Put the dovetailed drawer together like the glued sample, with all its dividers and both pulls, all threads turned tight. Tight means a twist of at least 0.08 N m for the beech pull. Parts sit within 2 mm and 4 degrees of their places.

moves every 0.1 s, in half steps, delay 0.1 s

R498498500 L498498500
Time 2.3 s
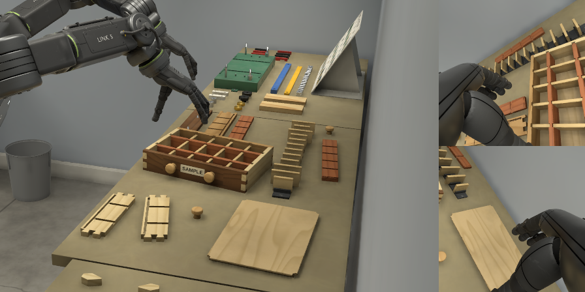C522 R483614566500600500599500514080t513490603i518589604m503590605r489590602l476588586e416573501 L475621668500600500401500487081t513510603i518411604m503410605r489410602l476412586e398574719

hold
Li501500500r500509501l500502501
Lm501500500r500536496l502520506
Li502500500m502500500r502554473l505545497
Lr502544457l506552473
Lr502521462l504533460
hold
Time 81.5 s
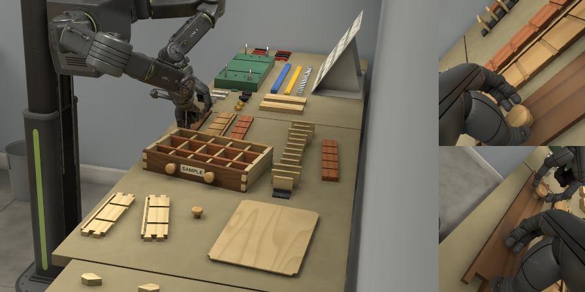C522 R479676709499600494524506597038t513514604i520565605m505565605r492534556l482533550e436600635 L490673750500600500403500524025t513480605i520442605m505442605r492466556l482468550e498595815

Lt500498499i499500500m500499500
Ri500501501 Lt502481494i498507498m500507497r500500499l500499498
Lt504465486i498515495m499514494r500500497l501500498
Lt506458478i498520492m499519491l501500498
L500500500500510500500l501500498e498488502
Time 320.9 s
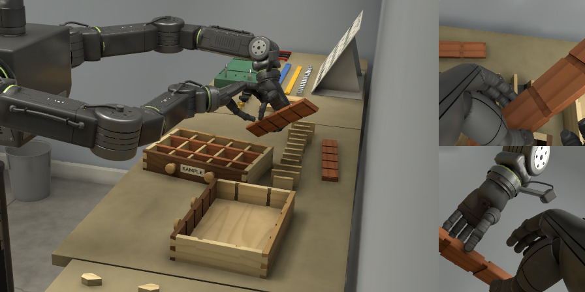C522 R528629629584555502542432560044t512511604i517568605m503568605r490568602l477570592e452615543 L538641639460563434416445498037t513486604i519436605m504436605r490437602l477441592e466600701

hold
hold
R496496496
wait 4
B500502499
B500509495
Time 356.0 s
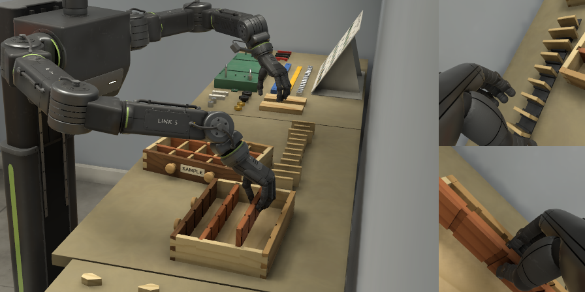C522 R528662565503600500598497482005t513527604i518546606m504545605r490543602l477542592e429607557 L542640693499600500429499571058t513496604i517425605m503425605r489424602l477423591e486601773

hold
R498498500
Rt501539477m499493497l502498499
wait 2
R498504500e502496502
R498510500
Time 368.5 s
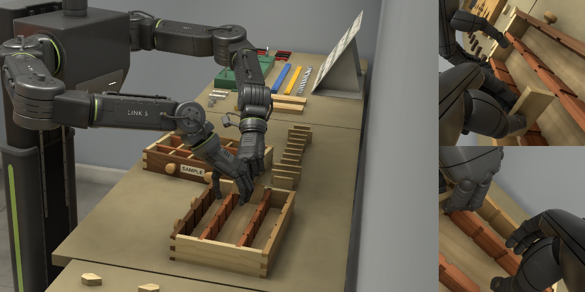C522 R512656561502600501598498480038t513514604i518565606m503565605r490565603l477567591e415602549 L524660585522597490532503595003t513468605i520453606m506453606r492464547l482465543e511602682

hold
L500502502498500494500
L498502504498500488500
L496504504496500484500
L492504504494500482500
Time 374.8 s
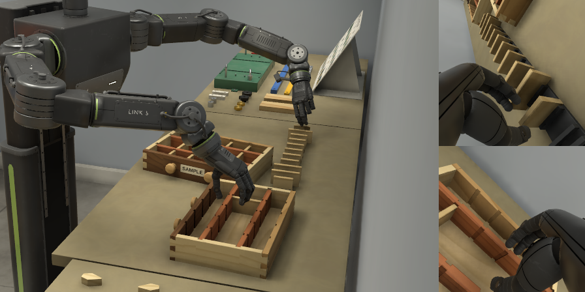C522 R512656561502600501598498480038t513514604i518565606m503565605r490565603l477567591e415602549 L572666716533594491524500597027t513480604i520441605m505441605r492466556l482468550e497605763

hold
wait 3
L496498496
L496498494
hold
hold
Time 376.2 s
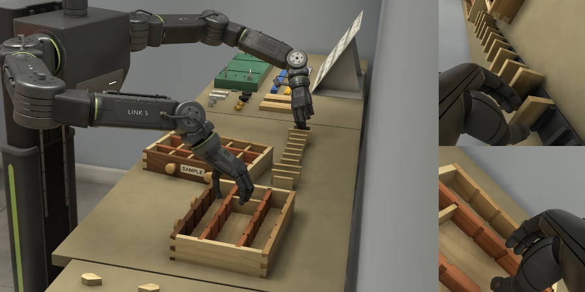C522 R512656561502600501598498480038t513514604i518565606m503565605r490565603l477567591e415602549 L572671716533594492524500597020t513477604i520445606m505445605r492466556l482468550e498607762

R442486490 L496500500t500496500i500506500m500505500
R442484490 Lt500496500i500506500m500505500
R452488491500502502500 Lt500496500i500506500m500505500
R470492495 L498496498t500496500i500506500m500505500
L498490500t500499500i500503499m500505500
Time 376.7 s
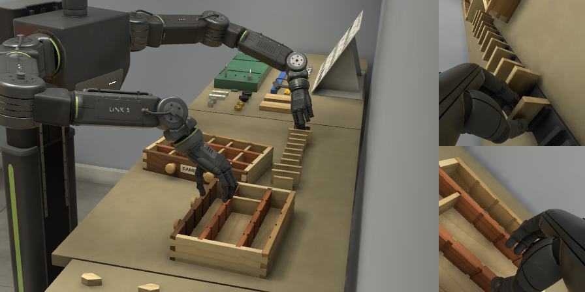C522 R503654559502600500598498479038t513514604i518565606m503565605r490565603l477567591e406601546 L572672716533594492524500597007t513472605i520453606m505452605r492466556l482468550e498607761

L498472500t500498500i500504499m500501500
L498450500t500491497i499505498m500502498r500500499l500499499
L496424496t501485495i498507497m500504497r500500497l500500498
L490408486t502483493i498508496m499506496
L479412469t502485494m499507496l501500498
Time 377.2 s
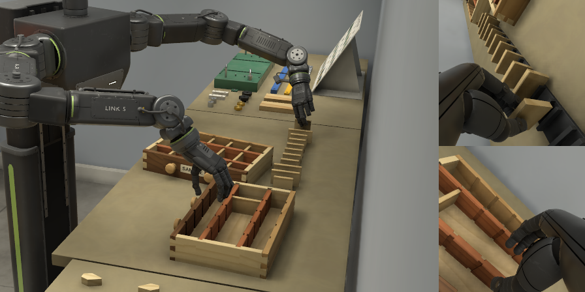C522 R501653559501600500598499479038t513514604i518565606m503565605r490565603l477567591e404601546 L572666716533594492524500597004t512471605i520455606m506454605r492466555l482467549e497606763

L468426445t502485495i498509497m499508497r500500498l501500498
L456452419500502500500r500500498
L445474397r500500498l500500498
L437488384498502498500
L433494376t503484494r500500498l500500498
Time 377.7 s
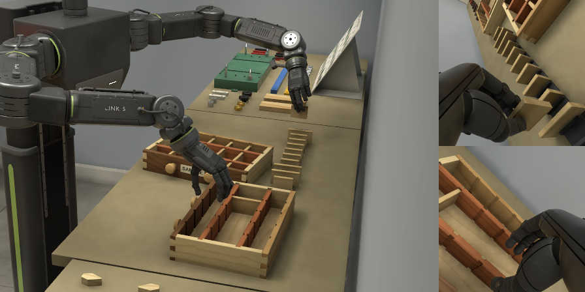C522 R501653559501600500598499479038t513514604i518565606m503565605r490565603l477567591e404601546 L566653704533594492524500597003t512471604i520455606m505454606r492466551l483467546e495603765

L431496374496502500500
L431498374498504500500
L431498374498504500500m500507496r500499498l500499499
L431498376
L431498376496502498500
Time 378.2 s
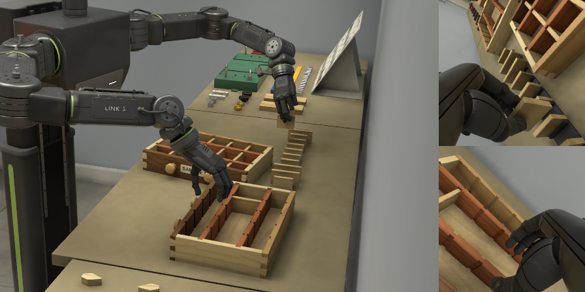C522 R501653559501600500598499479038t513514604i518565606m503565605r490565603l477567591e404601546 L553652678534594491526500597003t513470604i520455606m505454606r492466549l482467544e499603760

L431498376
Re502500498 L431498376r499499499l500499499e544464425
L431498374498504500500e546456413
L431498376
L431498376
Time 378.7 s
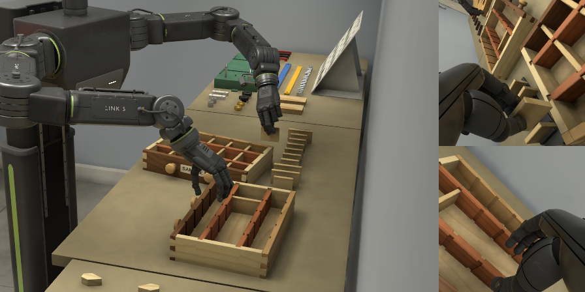C522 R501653559501600500598499479038t513514604i518565606m503565605r490565603l477567591e404601546 L540652652534593489527501596003t513470604i520455606m506454605r491465547l482465543e508599748

L431498376498502498500
L431498376
L431498376
L431498376498502500500e517494378
L431498376e509494374
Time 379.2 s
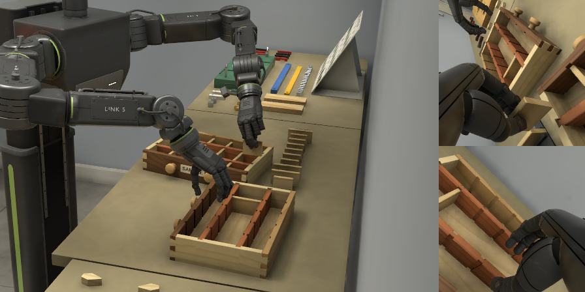C522 R501653559501600500598499479038t513514604i518565606m503565605r490565603l477567591e404602546 L526652626535593489528501596003t513470604i520455606m506454605r491465547l482465543e515596726

L431498378496502498500e501498372
L433500380496502498500
L435504384
L443512399
L456520419498502500500
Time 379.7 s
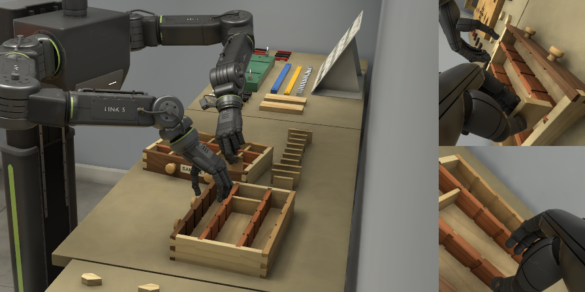C522 R501653559501600500598499479038t513514604i518565606m503565605r490565603l477567591e404602546 L513653601535593487530502595003t513470604i520455606m506454605r491465547l482465543e515595700

L471524449
L483522472
L494514490
hold
L498502502
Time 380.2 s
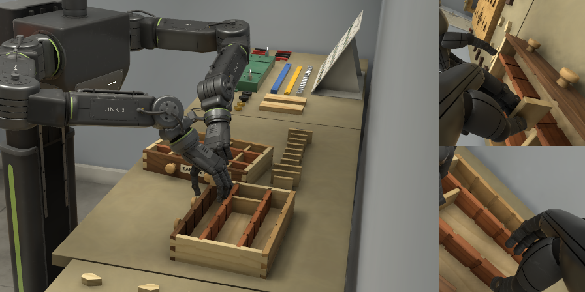C522 R501653559501600501598499479038t513514604i518565606m503565605r490565603l477567591e404602546 L507657589535593486531502595003t513470604i520455606m506454605r491465547l482465543e513599689

hold
hold
hold
Lt504484495m498508496r500499499
L500498504
R500498506 L502498506
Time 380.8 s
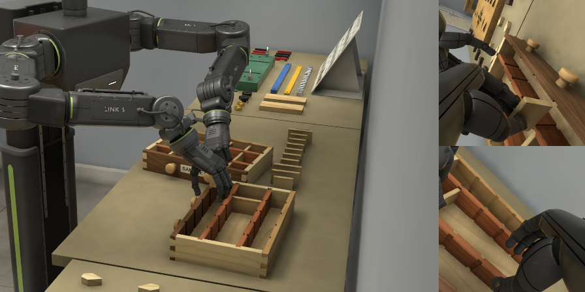C522 R501653559501600501598499479038t513514604i518565606m503565605r490565603l477567591e404602546 L507657589535593486531503595003t513471605i520455606m505454605r491464547l482465543e513600688

L502498508
hold
hold
hold
L498500500502500498500t502484494m501506497
L496502500502502498500
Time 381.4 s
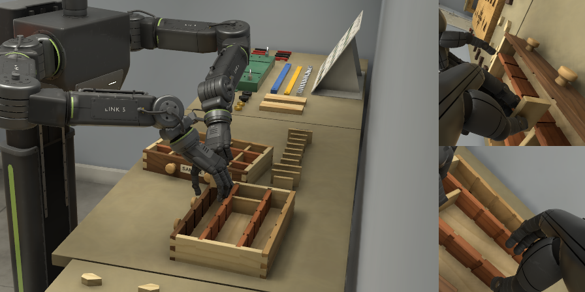C522 R501653559501600501598499479038t513514604i518565606m503565605r490565603l477567591e404602546 L507657590535593486531503595003t514471605i520455606m504455605r491464547l482465543e513600689

L496502498504502498500
L496504498
L496506500502502498500
L496508502500500496500
L496510502
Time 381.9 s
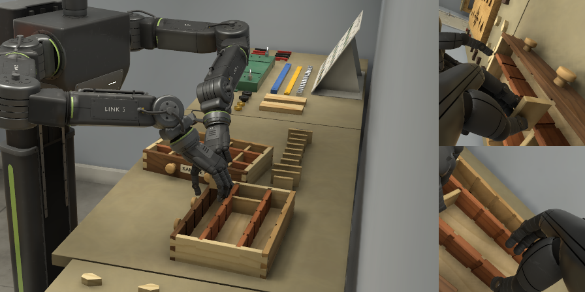C522 R501653559501600501598499479038t513514604i518565606m503565605r490565603l477567591e404602546 L507658589536592488532500595003t514471605i520455606m506455605r491464547l482465543e513600688

L496510504498500496500e498498494
Re504496500 L496508504e498498494
L496504504500500502500e498498494
L498502502502500508500e500502496
L500504502504500514500t501484494
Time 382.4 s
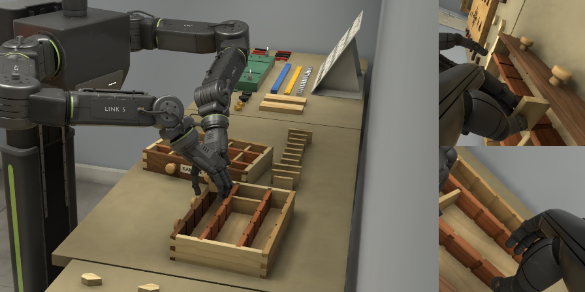C522 R501653559502600501598499479038t513514604i518565606m503565605r490565603l477567591e404601546 L506660589538592487532500595003t514471605i520455606m506455605r491464547l482465543e512600687

L502504502504500516500
L502506502504500516500
L502504502502500508500
L500504502500500500500
hold
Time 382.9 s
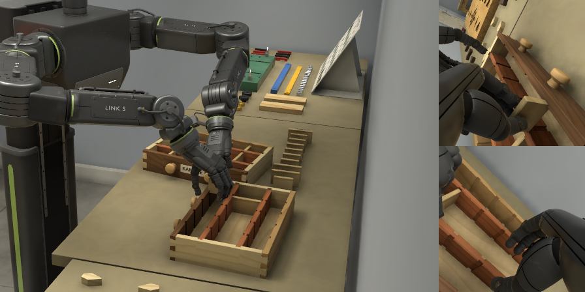C522 R501653559501600501598499479038t513514604i518565606m503565605r490565603l477567591e404600546 L507661589529595490532500595003t513471605i520455606m506455605r491464547l482465543e512600687

hold
L498500504
hold
hold
hold
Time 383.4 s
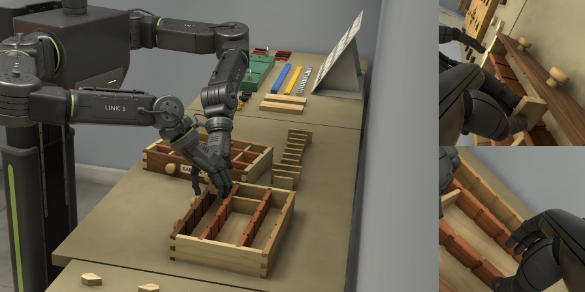C522 R501653559501600501598499479038t513514604i518565606m503565605r490565603l477567591e404600546 L507662589530595490532500595003t514471605i520455606m506455605r491464547l482465543e512601687

L498506504
L498514504498500498500
L500530504
L500540502
L498544502498498500500
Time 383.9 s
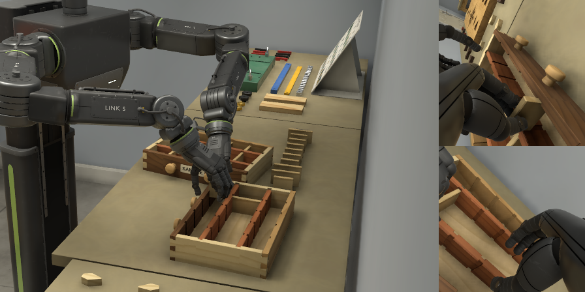C522 R501653559501600501598499479038t513514604i518565606m503565605r490565603l477567591e404600546 L507665589531594489532501595003t514471605i520455606m506455605r491464547l482465543e512602687

L498538502
L498528504
L498518504
L500510504
hold
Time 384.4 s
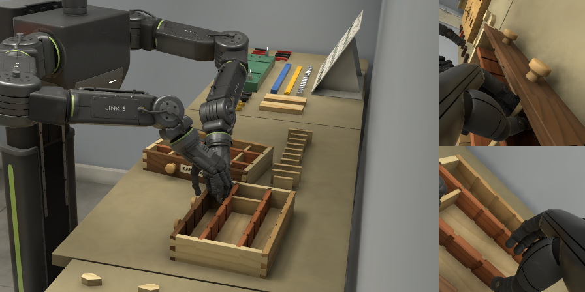C522 R501653559501600501598499479038t513514604i518565606m503565605r490565603l477567591e404600546 L507671589531594489531501595003t513471605i520455606m506455605r491464547l482465543e512607686

hold
R500498502
hold
hold
L500498502
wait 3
R490496500 Lt500490497i499505498m499504498
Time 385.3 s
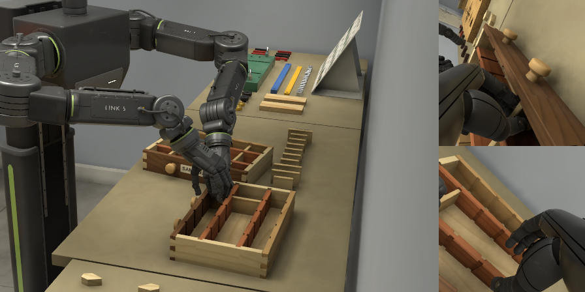C522 R501653559501600501598499479038t513514604i518565606m503565605r490565603l477567591e404600546 L507671589531594489531501595003t513471605i520455606m506455605r491464547l482465543e512607686

R480494499 L498500504t500498500i500501500m500501500
R466490497500502500500 Lt500501500i500499500m500499500
R460488495 Lt500501500i500499500m500498500
R460488495 Lt500502499i499498499
R466490495 Lt500502500i500497500m500497500
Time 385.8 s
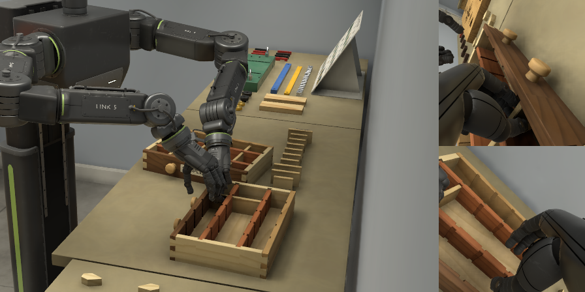C522 R496652558502600501598499478038t513514604i518565606m503565605r490565603l477567591e400600545 L507671589531594489531501595007t513473605i521453606m506453605r491464547l482465543e512607686

R476492499 L498486502t500507500i500490500m500492500r500501502l500500501
L500468504t500509500i500488500m500489500r500501503l500501503
L502444510t500506500r500502506l501502504
L509430520m500495500r500500504l501501504
L519434541r500500502l500500503
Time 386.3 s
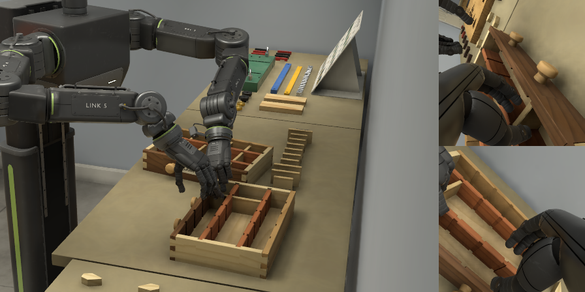C522 R492651557502600501598499478038t513514604i518565606m503565605r490565603l477567591e395600544 L507666590531594489531501595026t513481605i520441606m506442605r492466551l482467546e512605687

L532448565r500500502l500500502
L546468591500498500500e520476591
L557484611l500500501e517480604
L563496622r500500502l500500501
L565504626500498500500
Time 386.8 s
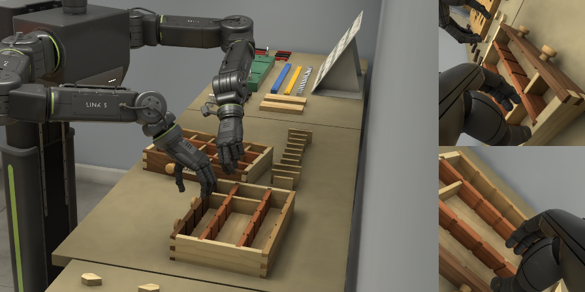C522 R492651557501600501598499478038t513514604i518565606m503565605r490565603l477567591e396599544 L515658605531594488530502595028t513481605i520440606m506441605r492466554l482467549e516599701

L567502626
L567504628502498498500
L565504628502498498500e483502614
L565506628502498500500e477498607
L565506628502496500500
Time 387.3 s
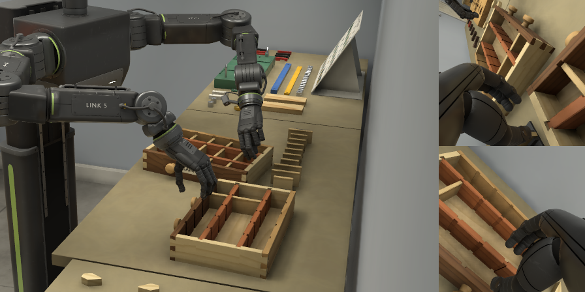C522 R492651557501600501598499478038t513514604i518565606m503565605r490565603l477567591e395600544 L529658631532594489529501596028t513481605i520440606m506441605r492466555l482467550e515599726

L567506626
L565504626
L565504626
L565504626502498500500
L567504626
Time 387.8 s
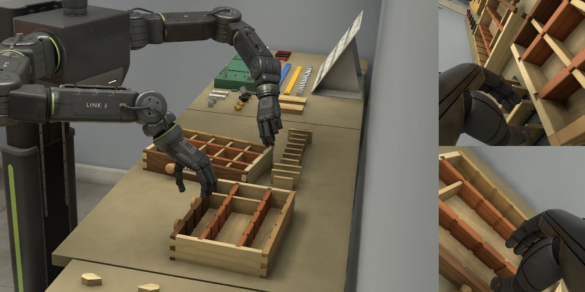C522 R492651558501600501598499478038t513514604i518565606m503565605r490565603l477567591e396600544 L543660656532594490527501596028t513481605i520440606m506441605r492466555l482467550e508601747

R498500500 L565504626e465508555
L565502626500498498500e469502547
L565502626
L565502624500496498500
L565504622
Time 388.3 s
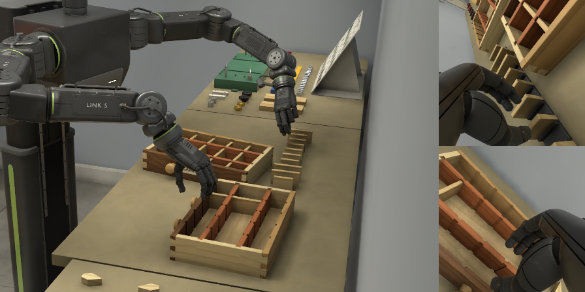C522 R492651558501600501598499478038t513514604i518565606m503565605r490565603l477567591e396600544 L556661682533594490526501596028t513481605i520440606m506441605r492466555l482467550e500603759

L563508618
L555516603502498498500
L542524583
L528526555
L515524532
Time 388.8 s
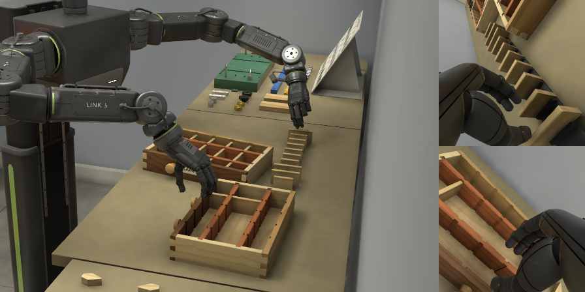C522 R492651558501600501598499478038t513514604i518565606m503565605r490565603l477567591e396600544 L568664704533594491525501597028t513481605i520440606m506441605r492466555l482467550e498604762

L504516514
hold
hold
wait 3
L496498498
R496500498 L496498496
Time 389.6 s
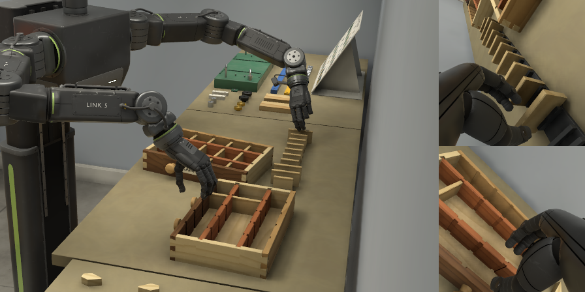C522 R492651558501600500598499478038t513514604i518565606m503565605r490565603l477567591e396600544 L569667707534594491525500597028t513481605i520440606m506441605r492466555l482467550e498606762

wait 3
R498498500
hold
L498502500t500496500i500505500m500503500
L496520500t500494500i500507500m500505500
L496538502t500494500i500507500m500505500
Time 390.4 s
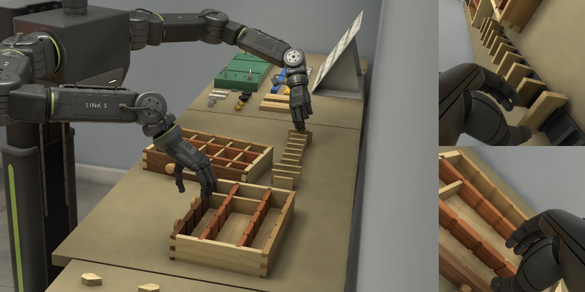C522 R492651557501600501598499478038t513514604i518565606m503565605r490565603l477567591e395600544 L569667706534594491525500597026t513480605i520441606m506442605r492466555l482467550e498606762

L498536502t500495500i500508500m500505500
L498522502t500495500i500507500m500505500
Lt499495500i500508499m500506500
Lt499494500i500508499m500506500
Lt500496500i499503500m500506500
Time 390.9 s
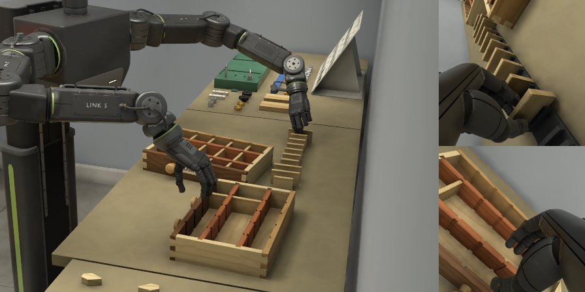C522 R492651557501600500598499478038t513514604i518565606m503565605r490565603l477567591e395600544 L569672706534594491525500597008t513472605i520453606m506450606r492466555l482467550e499607761

Lt500499499i499502499m500506499
Lt500494498i498505498m500502499
L498498500500500502500t501487496i499508498m499503498r500500499l501500499
L498488500t502481494i498509497m499504497r500500497l501500498
L498474500t502481493i497510496m499506496
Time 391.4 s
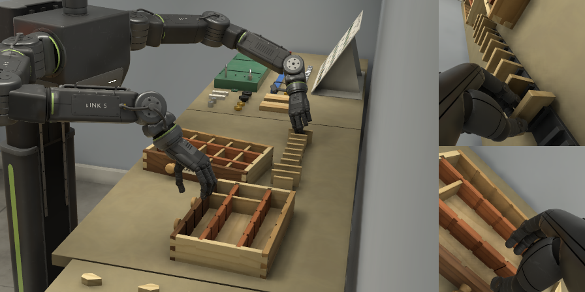C522 R492651557501600501598499478038t513514604i518565606m503565605r490565603l477567591e395600544 L569672706533594491525500597004t512471605i520454606m506454605r492466555l482467549e499607761

L498448500i497511495l501500498
L496426498t501483494r500500498l500500498e494474510
L492412486i498511496m500507497r500500498
L485412468
L476430443t503483494i497509497m499509496r500500498l500500498
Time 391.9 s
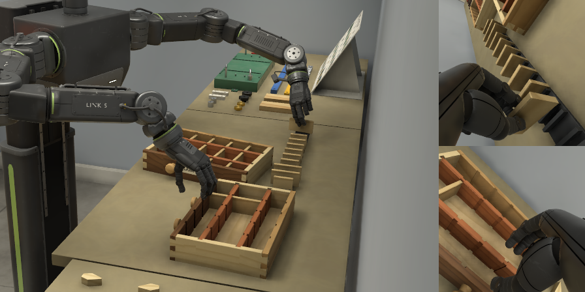C522 R492651557501600500598499478038t513514604i518565606m503565605r490565603l477567591e395600544 L569662706533594491525500597003t511470605i521455606m505453605r492466551l482467546e498604762

L468452417500500502500
L459472395500502502500
L453486381t504483494r500499498l500499498
Re502502500 L449494373500504502500e533490457
L447498371e539490449
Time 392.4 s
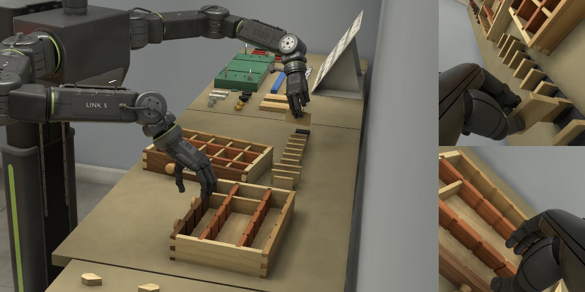C522 R492651557501600500598499478038t513514604i518565606m503565605r490565603l477567591e395600544 L563653689532594492525500597003t511470605i521456606m505453606r492466549l482467544e500602760

L447498371500502504500e538490441
L449498371500502504500t504483494r500499499l500499500e540492433
L448498369e540488425
Re504494500 L448498369498504502500e538488421
L449498371e538490413
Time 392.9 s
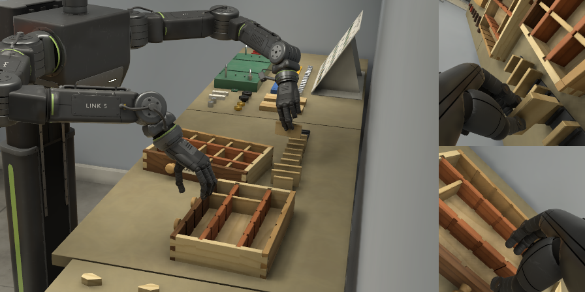C522 R492651557501600500598499478038t513514604i518565606m503565605r490565603l477567591e395600544 L553653662530595492526500596003t512470605i521455606m505453605r492465547l482465543e507599748

L449498371498504502500e535486403
L447498371500502502500e531488399
L447498371500502502500e527488391
L449498371500502502500
L449498371498502502500
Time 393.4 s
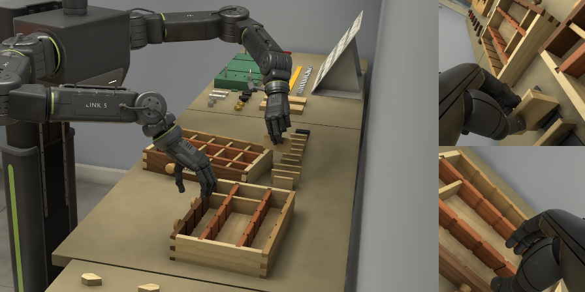C522 R492651557501600500598499478038t513514604i518565606m503565605r490565603l477567591e395600544 L543653636528596492528500596003t512470605i521455606m505453605r492464547l482465543e514597729

L449498371498502504500
L449498371i496510496e501500378
L449500371500502502500e493502374
L449500371500504502500e483500372
L449500373
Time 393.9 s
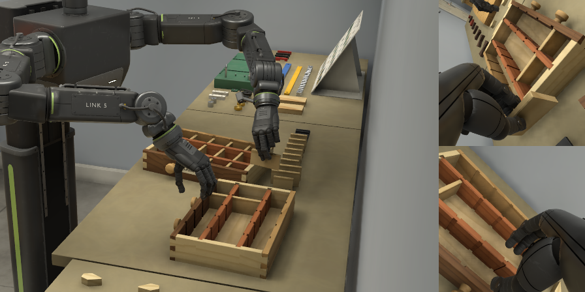C522 R492651557501600501598499478038t513514604i518565606m503565605r490565603l477567591e395599544 L533653609525596491530501596003t512470605i520455606m505454605r492464547l482465543e516596706

L449500373498502502500
L449500375498502502500
L451504381498502502500
L459512399498502502500
L466520421e452530409
